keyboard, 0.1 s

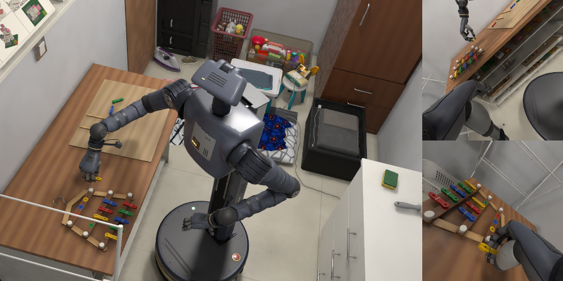R -349 1548 1102, 1 100 -1, -28 0 -96, 10, tips 14 32 124, 21 57 124, 4 58 125, -11 47 116, -21 39 60. L 128 1587 898, 0 100 0, 94 0 -35, 96, tips 15 12 123, 21 -106 124, 4 -106 125, -13 -107 122, -28 -104 102. Base. Camera 1622, 8 74 66, 99 -11 0

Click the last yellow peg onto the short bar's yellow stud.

R> a2 f1 s22 x10
